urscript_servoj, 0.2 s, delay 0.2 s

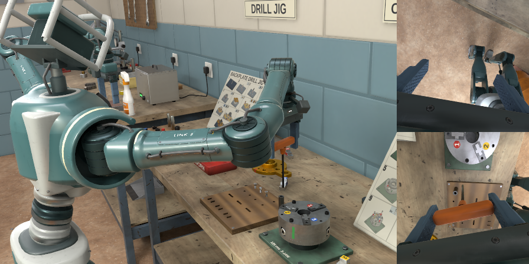R joints 96 51 -78 88 -87 106 -59, 500 -297 226, 1 1 -100, -99 -11 -1, 83. L joints 16 123 13 127 -47 93 -143, 269 318 312, 0 0 -100, 0 -100 0, 110. Torso joints 396. Base. Camera -233 -1080 628, 50 81 -31, 84 -54 -7
servoj([1.6743, 0.8883, -1.3607, 1.5274, -1.5131, 1.8540, -1.0248]) # right
rq_move(62) # right
servoj([0.2746, 2.1389, 0.2349, 2.2132, -0.8137, 1.6210, -2.4885]) # left
rq_move(0) # left
set_torso([0.396])
set_base([0.000, 0.000, 0.0000])

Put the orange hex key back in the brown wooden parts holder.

servoj([1.6562, 0.7907, -1.3756, 1.4537, -1.5382, 1.8265, -1.8626]) # right
rq_move(85) # right
servoj([0.2754, 2.1362, 0.2317, 2.2170, -0.8169, 1.6186, -2.4868]) # left
set_torso([0.397])
set_base([0.000, 0.000, -0.0001])
